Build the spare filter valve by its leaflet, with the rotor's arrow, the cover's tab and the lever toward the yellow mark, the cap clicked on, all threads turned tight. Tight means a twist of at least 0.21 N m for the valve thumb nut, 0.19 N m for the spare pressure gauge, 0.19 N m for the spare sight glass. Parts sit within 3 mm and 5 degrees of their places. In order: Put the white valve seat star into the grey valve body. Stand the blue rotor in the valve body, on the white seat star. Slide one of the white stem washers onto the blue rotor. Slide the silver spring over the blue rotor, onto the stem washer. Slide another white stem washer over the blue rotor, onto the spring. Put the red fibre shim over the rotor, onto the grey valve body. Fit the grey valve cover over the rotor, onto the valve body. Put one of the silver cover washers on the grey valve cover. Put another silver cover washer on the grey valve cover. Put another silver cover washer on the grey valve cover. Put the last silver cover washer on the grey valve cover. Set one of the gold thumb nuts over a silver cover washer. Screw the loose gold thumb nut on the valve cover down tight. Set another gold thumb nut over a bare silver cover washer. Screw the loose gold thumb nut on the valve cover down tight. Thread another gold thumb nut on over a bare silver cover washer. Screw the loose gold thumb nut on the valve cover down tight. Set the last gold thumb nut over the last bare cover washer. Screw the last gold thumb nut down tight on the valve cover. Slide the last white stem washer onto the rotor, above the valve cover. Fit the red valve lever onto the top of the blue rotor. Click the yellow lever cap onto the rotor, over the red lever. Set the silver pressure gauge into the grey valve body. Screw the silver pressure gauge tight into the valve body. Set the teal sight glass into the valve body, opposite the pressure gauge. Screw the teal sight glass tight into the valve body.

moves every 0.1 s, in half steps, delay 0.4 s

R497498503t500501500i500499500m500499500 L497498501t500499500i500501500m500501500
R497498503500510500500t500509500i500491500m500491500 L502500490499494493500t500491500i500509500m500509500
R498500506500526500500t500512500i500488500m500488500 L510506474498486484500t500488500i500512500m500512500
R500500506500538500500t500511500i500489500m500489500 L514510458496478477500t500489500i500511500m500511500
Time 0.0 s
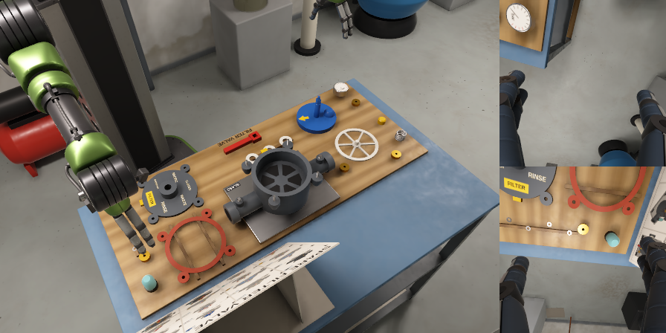C552 R425682352500600500568500426126t500425646i512574647m488574647e390596405 L560682533500600500432500574126t500575645i512426647m488426647e488608531

R499502508500544500500t500510499i500490499m500490499 L517508451495474474500t500489500i500511500m500511500
R499500508500544500500t500501500i500501500m500501500 L516508450495472474500t500489500i500511500m500511500
R499500508501544498500t500509501i500494501m500494501 L515506452494470476500t500489500i500511500m500511500
R499500508501544498500t500504500i500496500m500496500 L512506453494470476500t500489500i500511500m500511500
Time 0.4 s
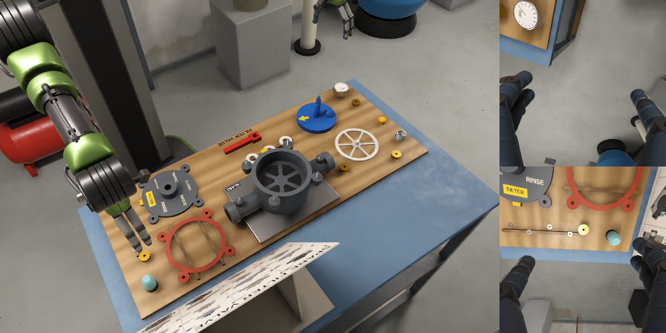C552 R425682352500600500560500420111t500435646i512563647m488563647e389596405 L562683531505600499429504570112t500565646i512436647m488436647e487608530

R498500510501546498500t500503499i500497499m500497499 L510504454492470477500t500489500i500511500m500511500
R497500512500546500500t500501499i500498499m500498499 L507502455491470479500t500489500i500511500m500511500
R498498510500544500500t500508500i500495500m500495500 L503502456490468481500t500489500i500511500m500511500
R498500510500544500500t500520500i500486501m500486501 L503500456490466483500t500489500i500512500m500512500
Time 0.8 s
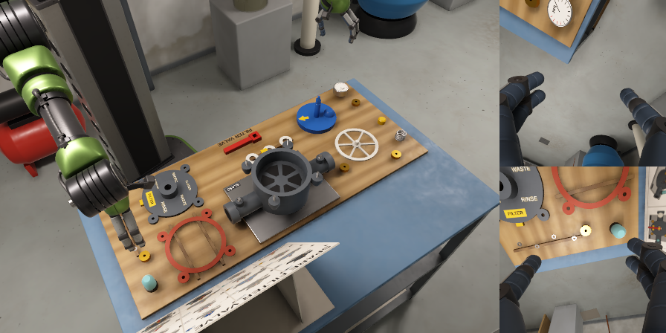C552 R426682353500600500536500407098t500443646i512558647m488558647e387597405 L566685522521598499419518556087t500553646i512449647m488449647e484610528

R499500508499544497500t500499500i500499500m500499500 L498500456489466485500t500488500i500512500m500512500
R501500509499544497500i500503500m500503500 L496500455489466485500t500488500i500512500m500512500
R501500509500544500500 L493500458490466487500t500487500i500513500m500513500
R501500509500546500500 L491498458489466489500t500496499i500502499m500502499
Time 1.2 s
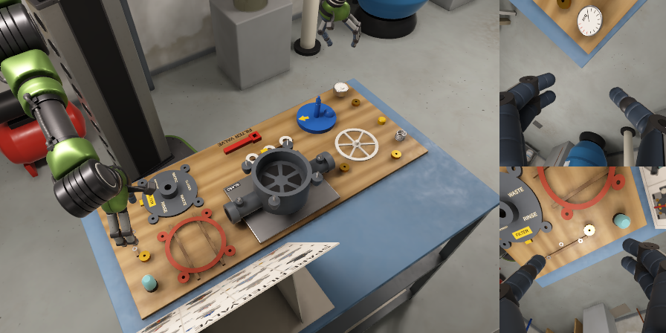C552 R426683355499600500508500400087t500449646i512552647m488552647e384601407 L568686513534594500413531538060t500539646i512462647m488462647e481612526

R499500508500546500500 L489498459487464490500t500490497i500508498m500508498
R499500508501544498500 L486500460486464492500t500495500i500505500m500505500
R499500508501544498500 L483500461487464495500t500492498i500507499m500507499
R501502509498544499500 L480498460487464495500t500484494i500513496m500513496
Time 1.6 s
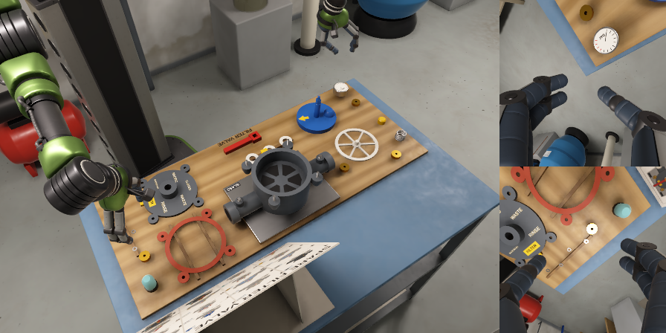C552 R427683356500600500483500401088t500447646i512552647m488552647e380606411 L567686506541591502410540519035t500527646i512474647m488474647e478614524

R501502509498544499500 L477498461486464497500t500498500i500502500m500502500
R501500509500544500500 L473500461486464499500t500493498i500506499m500506499
R501500509501546498500 L473498461487462501500t500509504i500495503m500495503
R499500508500536500500 L469500460486462503500
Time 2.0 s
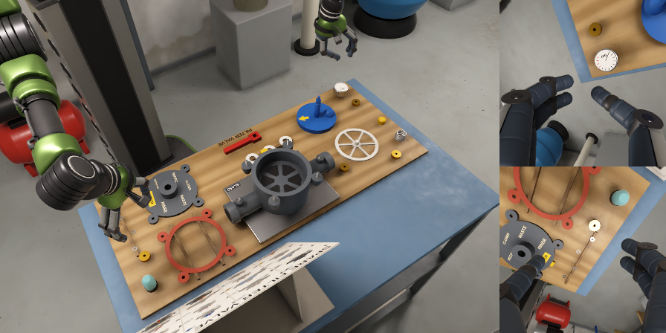C552 R427683357500600500453500412090t500446646i512553647m488553647e377610415 L565686498545589506411545492018t500517644i512482646m488482646e475615523

L464500460485462505500
L462500461484464507500
L461498458484464509500i500499500m500499500
L459498458485464511500
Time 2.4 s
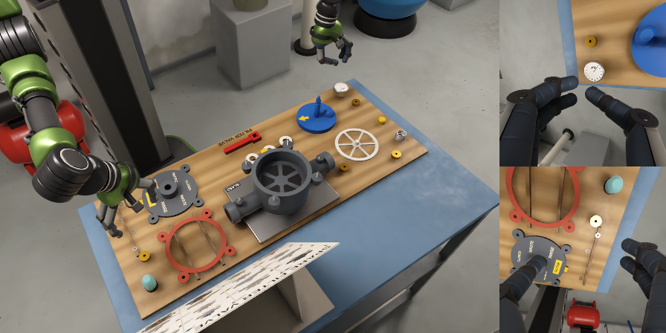C552 R428684359500600500430500429090t500446646i512553647m488553647e373614420 L561686490543590509416544467011t500514644i512485646m488485646e471617522

L454500460485464511500
L452498459486464514500
L450496458485464516500
L448494458484464517500
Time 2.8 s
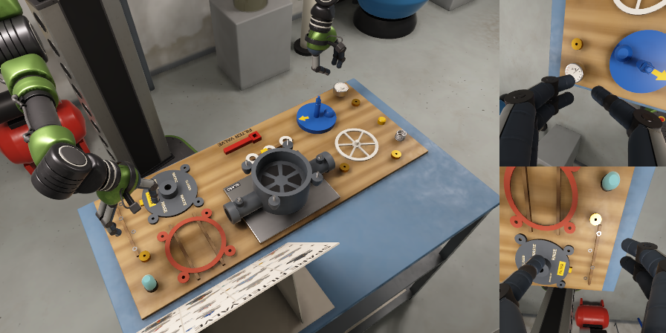C552 R427684359500600500426500432090t500446646i512553647m488553647e372615422 L554686482537592510425536445019t500519645i512482647m488482647e468618521

L444496456486466518500
L442494455486466520500
L441492455485466522500
L438490456486466525500
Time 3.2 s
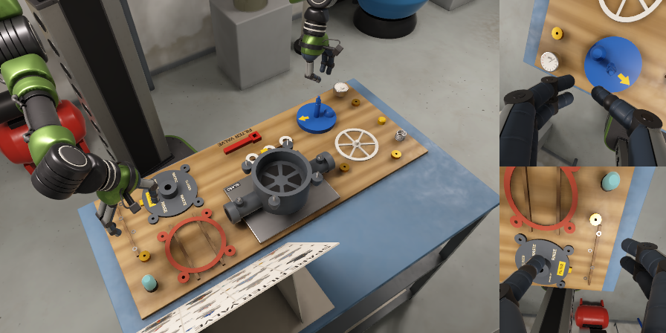C552 R427684359500600500427500432090t500446646i512553647m488553647e372615422 L545686475526596509437524426020t500519645i512482647m488482647e465620521

L436488455485468526500
L450490465489476522500
L471494482493486512500
hold
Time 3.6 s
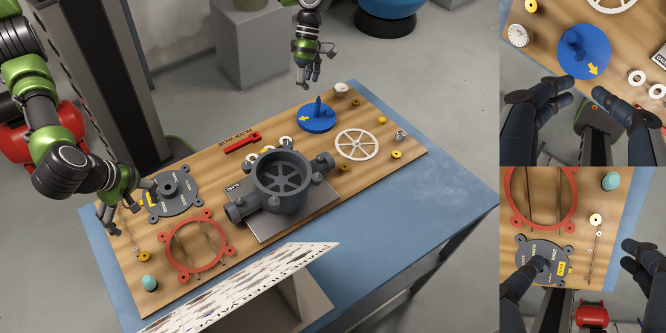C552 R427684359500600500427500432090t500446646i512553647m488553647e372615422 L535685466512599505453510412020t500519645i512482647m488482647e461621521

hold
hold
hold
hold
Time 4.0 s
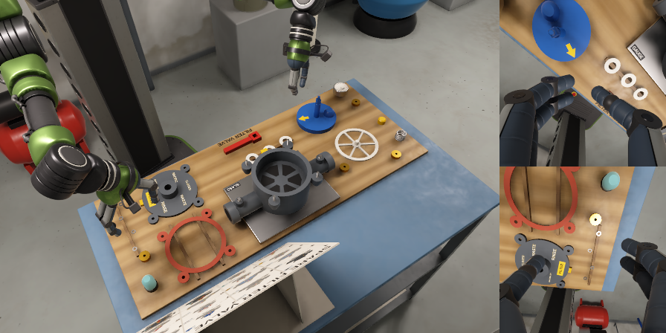C552 R427684359500600500427500432090t500446646i512553647m488553647e372615422 L527684460500600500465500406020t500519645i512482647m488482647e458622521

L497498503
R497498503
hold
hold
L499498502
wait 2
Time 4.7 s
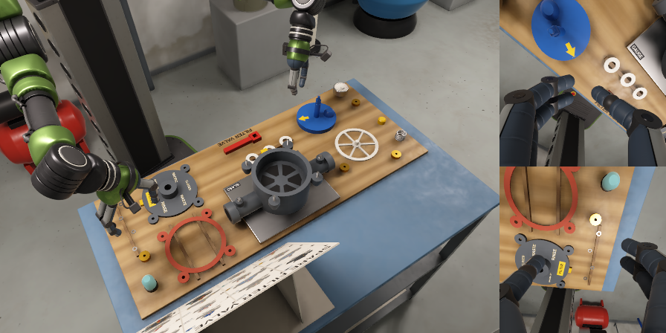C552 R427684359500600500427500432090t500446646i512553647m488553647e372615422 L526684460500600500465500406020t500519645i512482647m488482647e458622521

B502503498
B507511494
B513523488
B520533482
B526542477
B530548473
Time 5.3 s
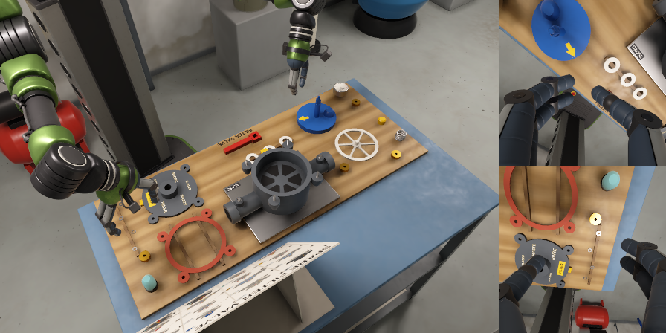C552 R427684359500600500426500432090t500446646i512553647m488553647e372615422 L527684460500600500465500406020t500519645i512482647m488482647e458622521

B532552471
R497498501 B533552470
B532551471
B529547473
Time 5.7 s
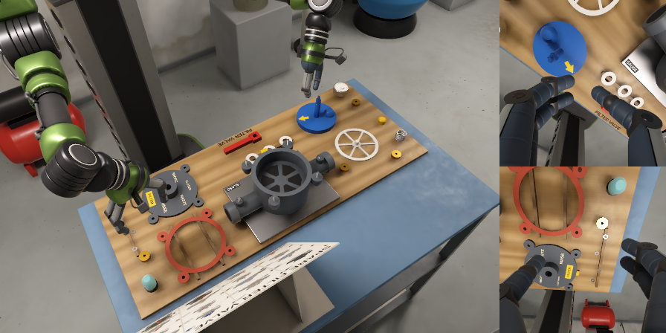C552 R434684359500600500423500436090t500446646i512553647m488553647e383615425 L539683455500600500460500408020t500519645i512482647m488482647e475622519

B525541476
B521533481
B515524487
B508513493
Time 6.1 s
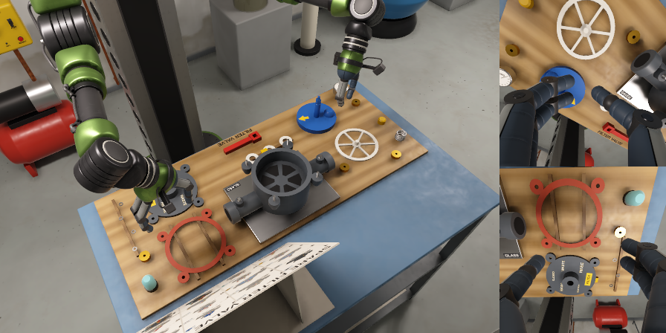C552 R448684359499600500418500443090t500446646i512553647m488553647e401615429 L560684446500600500452500412020t500519645i512482647m488482647e501622515

hold
hold
hold
hold
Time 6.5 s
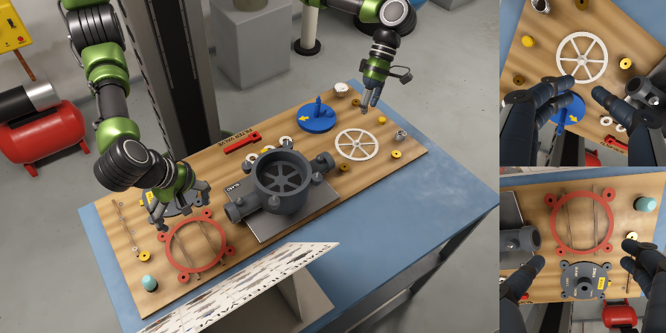C552 R456684359499600500414499448090t500446646i512553647m488553647e414615431 L574684438500600500447500415020t500519645i512482647m488482647e518622511

hold
hold
hold
hold
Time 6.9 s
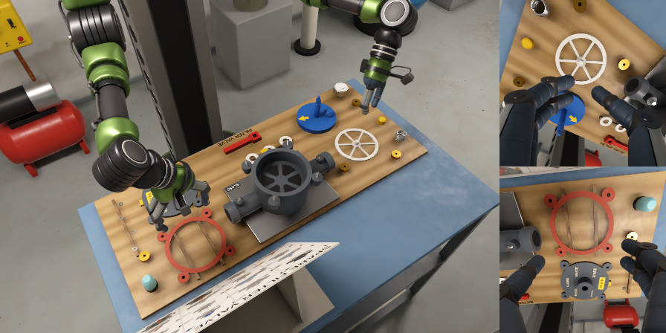C552 R455684359500600500414500449090t500446646i512553647m488553647e414615431 L573683437500600500447500415020t500519645i512482647m488482647e518622511

hold
hold
hold
hold
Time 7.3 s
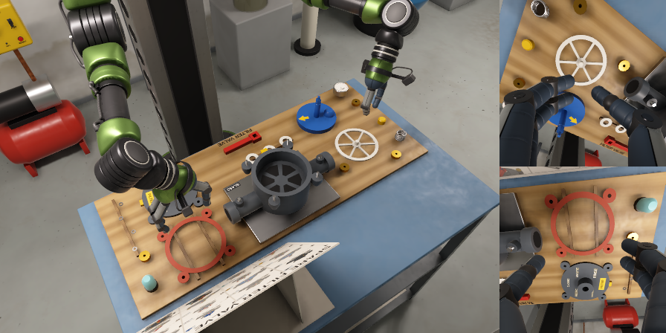C552 R456684358499600500414500449090t500446646i512553647m488553647e414615431 L574684437500600500447500415020t500519645i512482647m488482647e519622511

R502502501 L500504500
R499514502e501514496 L499516502e503514497
R499532502e501532496 L499532502e503532497
R497548503e501546496 L499548504e503546497
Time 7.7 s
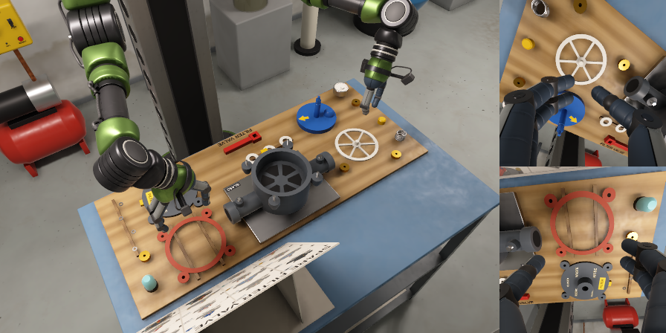C552 R455684358500600500414500449090t500446646i512553647m488553647e414615431 L573684437500600500447500415020t500519645i512482647m488482647e519622511

R499558502e502546494 L499558502e503548497
R499554502e502546494 L499554502e503548497
R499552502e502546494 L499552502e503548497
R499546502e501548496 L499546502e501548496
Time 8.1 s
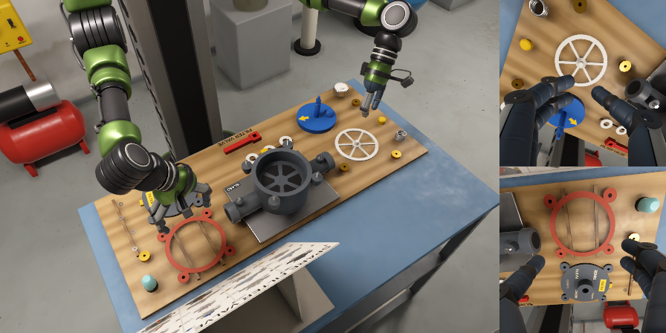C552 R456687358500600500414500449090t500446646i512553647m488553647e414618431 L574687437500600500447500415020t500519645i512482647m488482647e519625511

R499546502e501548496 L499546502e501548496
R499538502e501548498 L497538501e501548498
R499526502e501538498 L497524501e501538498
hold
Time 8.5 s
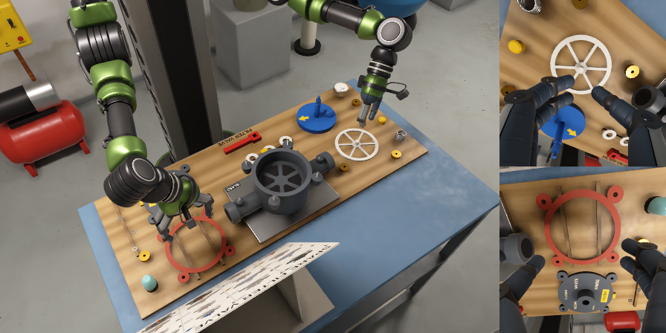C552 R456697358500600500414500449090t500446646i512553647m488553647e415627431 L574697437500600500447500415020t500519645i512482647m488482647e519634511

hold
hold
hold
L499500502
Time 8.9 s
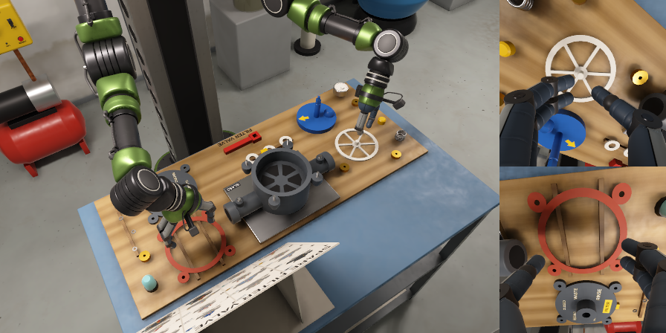C552 R456704358500600500414500449090t500446646i512553647m488553647e414635431 L573704437500600500447500415020t500519645i512482647m488482647e519642511

hold
R497508501 L499512502
R497524501 L499532502
R498534499 L500544500
R500536500 L500546500
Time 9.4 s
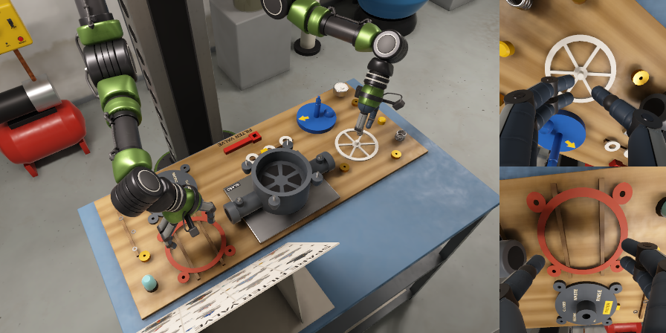C552 R456705358500600500414500449090t500446646i512553647m488553647e414636431 L573705437500600500447500415020t500519645i512482647m488482647e519643511

R500526500 L500534500
R499514502 L499518502
L499504502
hold
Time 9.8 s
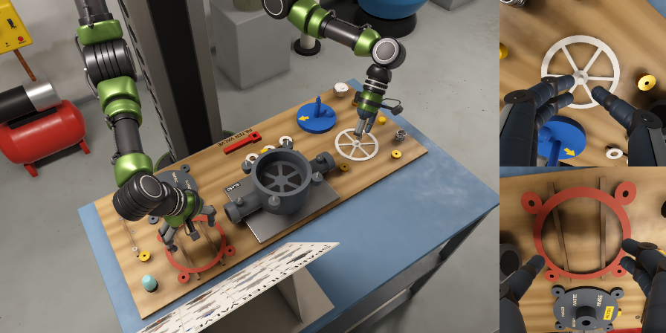C552 R456709358500600500414500449090t500446646i512553647m488553647e415636430 L574710437500600500447500415020t500519645i512482647m488482647e519643510

hold
L499502502
R499500502 L500514504
L501526507
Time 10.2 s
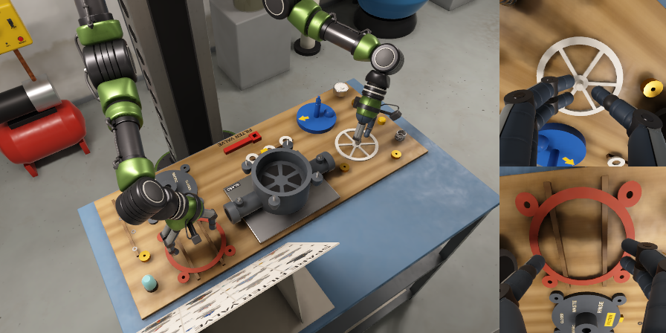C552 R456712358500600500414500449090t500446646i512553647m488553647e415635429 L574714437500600500447500415020t500519645i512482647m488482647e520643510

L501532509
L500532506t500496500i500505500m500505500
L499522504t500495500
L499510502t500495500i500506500m500506500
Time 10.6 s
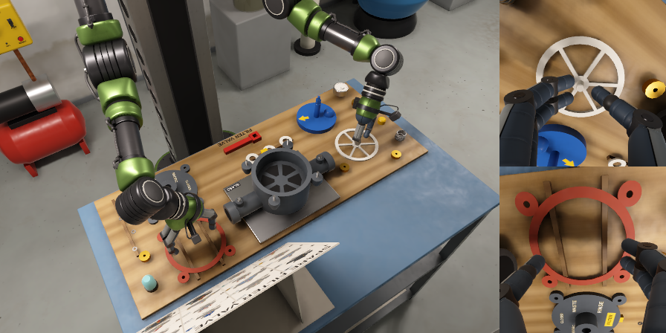C552 R456712358500600500414500449090t500446646i512553647m488553647e415635429 L574716437500600500447500415020t500519645i512482647m488482647e520643510

Lt500495500i500506500m500506500
Lt500495500i500506500m500501500
Lt500500499i500506500
L499502502t500501499i500506499
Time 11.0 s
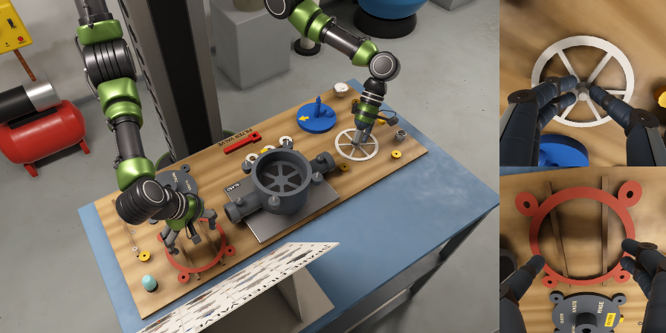C552 R456712358500600500414500449090t500446646i512553647m488553647e415635429 L574721438500600500447500415012t500515645i512486647m488486647e521642509

L499502502t500496499i500502499m500505499
Lt500492498i500502498m500507498
hold
L499496502i500502499m500508498
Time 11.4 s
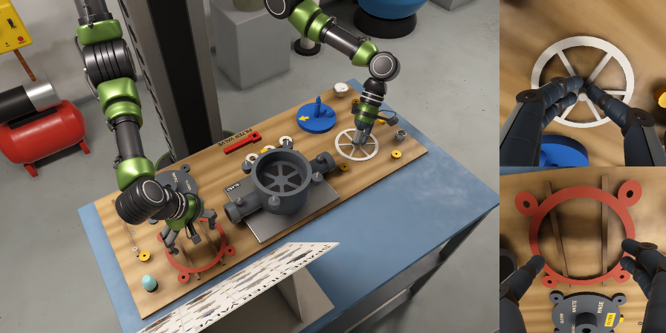C552 R456712358500600500414500449090t500446646i512553647m488553647e415635429 L574721438500600500447500415007t500513646i512492647m488486647e521642509

L498464499500504500500t500493497
L493428497500508500500m500508497
L481398488500514500500t500496499m500506498
L465388480500516500500t500497499i500499500
L445394465500518500500
